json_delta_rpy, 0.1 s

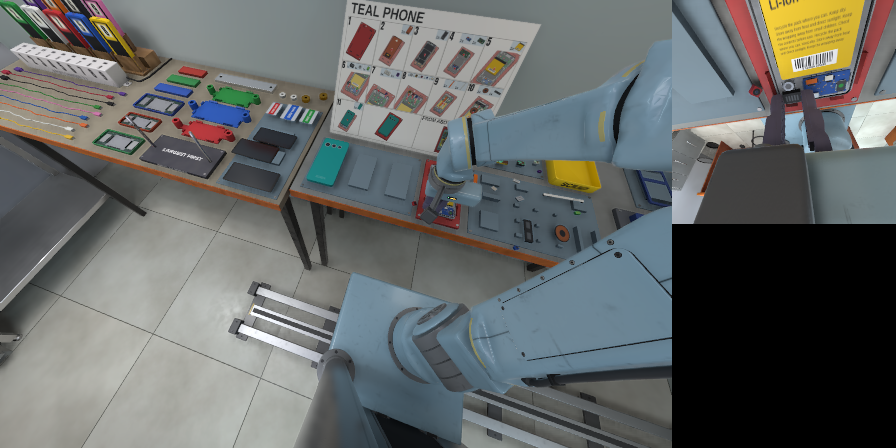R 347 79 850, 0 -1 -100, 0 -100 1, 18. Base. Camera 0 204 1310, 44 14 -89, 31 -95 0

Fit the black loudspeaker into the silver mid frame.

{"arm": {"grip": 0.00}}
